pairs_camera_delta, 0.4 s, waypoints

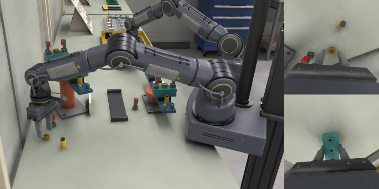R -64 -189 1786, -4 89 45, -86 -26 44, 44. L -359 134 1133, -4 89 45, -35 41 -84, 44. Base. Camera 1536, 4 -89 -45

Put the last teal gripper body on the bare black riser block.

R: position x=+25 y=-28 z=-81 rotation rx=+1.5 ry=-26.2 rz=-13.1 grip=-10 | L: position x=+0 y=+0 z=+0 | base forward=+0 left=+0 turn_left=-0.1
